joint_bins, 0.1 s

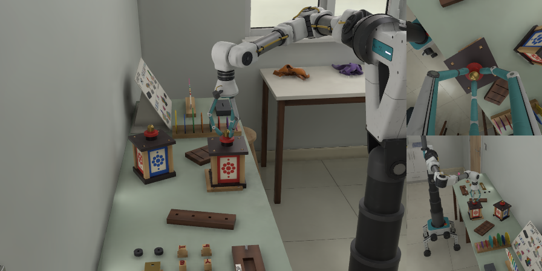R joints 30 86 -44 125 78 -81 99, 399 -447 200, -1 0 -100, 49 -87 0, 31, tips 0 -22 199, 19 11 199, -19 11 199. Torso joints 504. Base. Camera 554 1106 872, -4 -92 -40, -100 6 -3

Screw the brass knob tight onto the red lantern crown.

128 128 128 128 128 128 86 46 128 128 128 128 128 128 128 128 128 128 128 128 128
